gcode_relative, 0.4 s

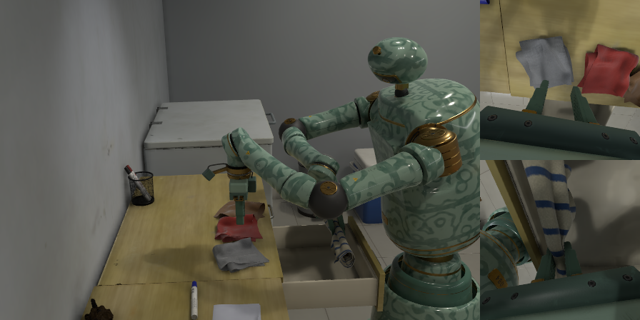R 319 59 757, -24 -1 -97, 97 0 -24, 16. L 612 147 863, 0 -1 -100, -9 -100 2, 40. Base. Camera 632 1461 1482, -2 -94 -33, -100 3 -3

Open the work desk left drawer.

T1 G91 G1 X-6.4 Y1.2 Z-30.2 A0.0 B3.8 C-0.2 S10.0
